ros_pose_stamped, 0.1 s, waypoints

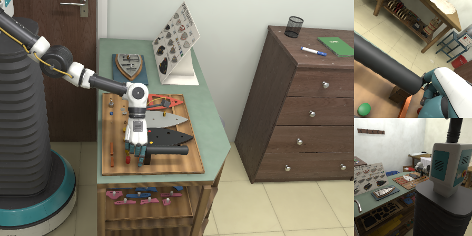R 579 -451 37, 0 0 -100, 2 -100 0, 57, tips 15 -3 124, 15 96 126, 6 44 74, -10 40 65, -22 39 60. Base. Camera 489 -1422 979, 16 77 -61, 99 -11 13
pose: {position: {x: 0.5793, y: -0.4510, z: 0.0367}, orientation: {x: 1.000, y: 0.009, z: -0.002, w: 0.001}}
gripper: {position: 0.0574}
thumb: {thumb_x: 0.0145, thumb_y: -0.0026, thumb_z: 0.1243}
index: {index_x: 0.0150, index_y: 0.0958, index_z: 0.1256}
middle: {middle_x: 0.0064, middle_y: 0.0438, middle_z: 0.0741}
ring: {ring_x: -0.0101, ring_y: 0.0402, ring_z: 0.0648}
little: {little_x: -0.0217, little_y: 0.0391, little_z: 0.0596}
base: {forward: 0.0000, left: 0.0000, turn_left: 0.000}

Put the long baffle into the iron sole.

pose: {position: {x: 0.5799, y: -0.4522, z: 0.0299}, orientation: {x: 1.000, y: 0.012, z: -0.002, w: -0.002}}
gripper: {position: 0.0566}
thumb: {thumb_x: 0.0146, thumb_y: -0.0016, thumb_z: 0.1243}
index: {index_x: 0.0151, index_y: 0.0952, index_z: 0.1256}
middle: {middle_x: 0.0064, middle_y: 0.0436, middle_z: 0.0737}
ring: {ring_x: -0.0101, ring_y: 0.0403, ring_z: 0.0655}
little: {little_x: -0.0215, little_y: 0.0391, little_z: 0.0599}
base: {forward: 0.0001, left: -0.0001, turn_left: -0.001}
